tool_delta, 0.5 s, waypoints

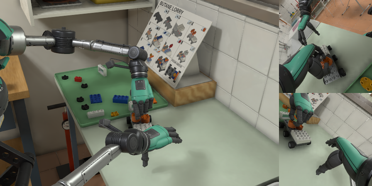R 64 610 726, 21 92 32, 68 -38 63, 96, tips 15 -12 123, 21 106 124, 4 106 125, -13 107 122, -28 104 102. L -3 610 909, 0 100 1, -12 -1 99, 8, tips 18 -30 107, 18 -62 108, 6 -44 65, -10 -42 57, -22 -41 52. Base. Camera 674, 1 49 87, 100 -1 0

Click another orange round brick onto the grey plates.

R500500500r500500500 L499499503501499502492t499497498i501505497m500500500r500500500l501500500 B500500500
